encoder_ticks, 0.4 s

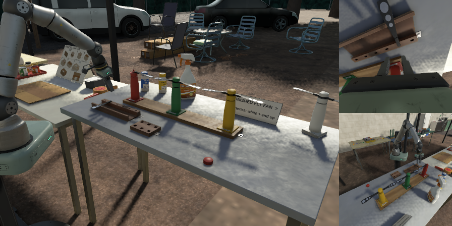R joints -72 22 -24 109 8 35 10, 371 414 113, 22 17 -96, -58 81 2, 31. Torso joints 501. Base. Camera 684 -920 566, 1 91 -41, 100 -1 0
1224,2293,1780,3289,2144,2451,2159,31,501,0,0,2048

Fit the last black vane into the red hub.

1289,2280,1866,3366,2174,2344,1976,31,501,0,0,2048
